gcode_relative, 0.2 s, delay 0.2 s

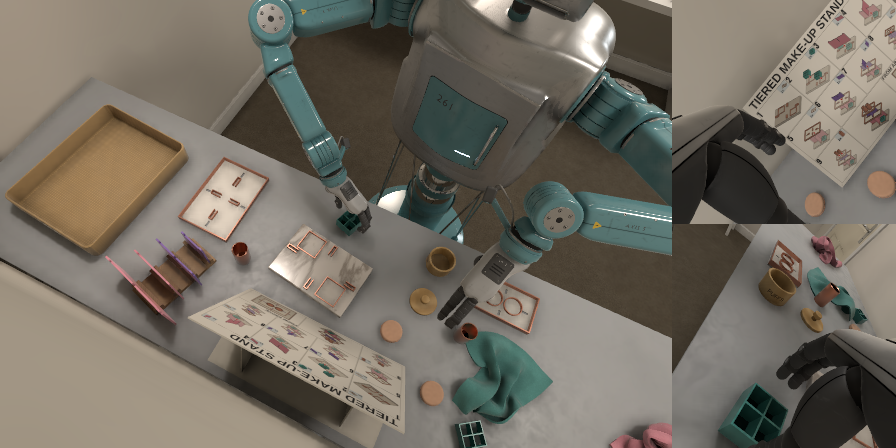R 391 -90 57, 0 0 -100, 12 99 0, 70, tips 15 5 124, 24 89 126, 6 90 125. L 497 225 299, 0 0 -100, -100 0 0, 96, tips 15 12 123, 23 -106 124, 6 -106 125. Base. Camera 835 148 1009, -37 -24 -90, -63 78 6

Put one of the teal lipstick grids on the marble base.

T1 G91 G1 X-0.1 Y0.2 Z-3.4 A0.0 B0.0 C0.2 S63.8
T1 M100 (thumb) -0.1 4.1 0.0
T1 M100 (index) 0.0 -3.2 0.0
T1 M100 (middle) 0.0 -3.4 0.0
